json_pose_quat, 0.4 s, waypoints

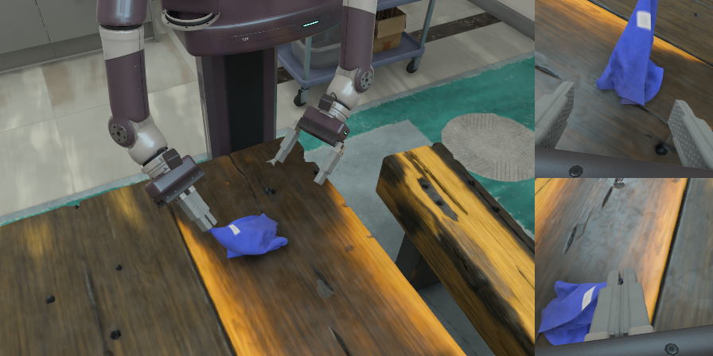R 491 -330 156, 69 33 -65, 43 -90 0, 3. L 424 -95 143, 32 -72 -62, -91 -41 -1, 94. Camera 1054 -474 865, -63 30 -72, 43 90 0
{"right": {"position": [0.491, -0.330, 0.156], "rotation": [0.094, -0.885, -0.200, -0.410], "gripper": 0.003}, "left": {"position": [0.424, -0.095, 0.143], "rotation": [0.236, 0.752, -0.491, 0.370], "gripper": 0.094}}

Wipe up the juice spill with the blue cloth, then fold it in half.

{"right": {"rotation": [0.094, -0.885, -0.201, -0.410], "gripper": 0.000}, "left": {"position": [0.407, -0.143, 0.107], "rotation": [0.227, 0.764, -0.479, 0.369], "gripper": 0.048}}
